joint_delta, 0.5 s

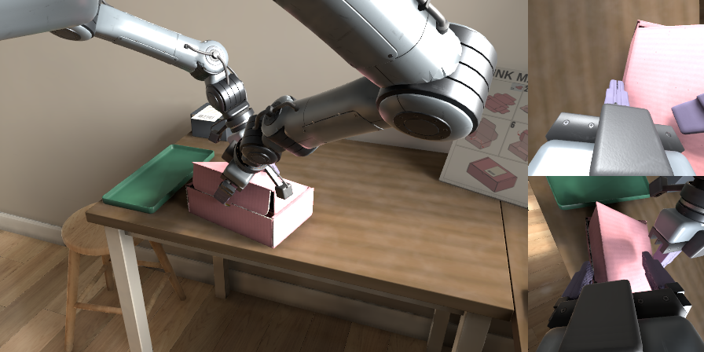R joints 46 34 -94 93 -12 -20 19, 443 10 824, 35 61 -71, 90 -1 43, 90. L joints 52 10 -78 43 -46 0 19, 567 2 788, 11 -51 -85, -99 -4 -10, 1. Torso joints 677. Base. Camera -210 -527 1289, 72 51 -48, 57 -82 -1

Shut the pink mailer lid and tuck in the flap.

R514541519576466467534499 L502583515676493351577505 B500500500
